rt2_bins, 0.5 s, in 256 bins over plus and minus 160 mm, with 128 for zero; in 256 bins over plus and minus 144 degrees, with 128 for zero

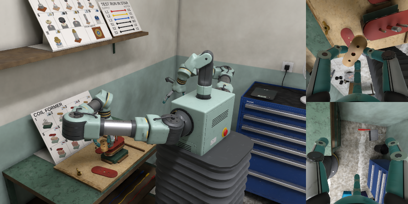R 431 -356 205, 39 -14 -91, -28 -96 3, 142, tips 0 -82 147, 71 41 147, -71 41 147. L 399 261 162, 0 1 -100, 40 -92 -1, 40, tips 0 26 145, 29 -17 147, -23 -11 144. Camera -520 998 878, 59 -71 -39, -76 -65 1

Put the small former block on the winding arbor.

0 128 128 128 128 128 128 0 128 128 128 128 128 128 128 128 128 151 72 132 128 128 99 209 128 128 128 128 128 128 129 127 128
